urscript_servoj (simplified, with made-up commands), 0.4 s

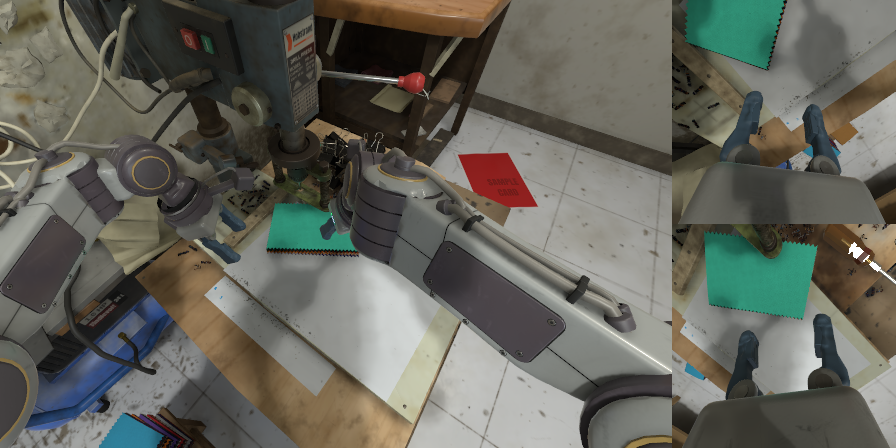R joints 139 -4 41 70 39 -43 -23, 515 -40 728, 37 11 -92, 30 -95 0, 62. L joints 130 6 1 55 -49 -70 -48, 506 151 709, -1 -34 -94, -100 2 0, 46. Torso joints 93. Base. Head -3 54. Camera 232 -4 1126, 58 -3 -81, -5 -100 0
right: servoj([2.4248, -0.0753, 0.7098, 1.2137, 0.6888, -0.7556, -0.3932])
right: rq_move(35)
left: servoj([2.2669, 0.1119, 0.0227, 0.9579, -0.8595, -1.2232, -0.8321])
left: rq_move(92)
set_torso([0.093])
set_base([0.000, 0.000, 0.0000])
set_head([-0.0506, 0.9504])

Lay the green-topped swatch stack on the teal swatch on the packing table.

right: servoj([2.3496, -0.1317, 0.6782, 1.1064, 0.6640, -0.7704, -0.4033])
left: servoj([2.2535, 0.0902, -0.0137, 0.9839, -0.8658, -1.1678, -0.8456])
set_base([0.000, 0.000, 0.0001])
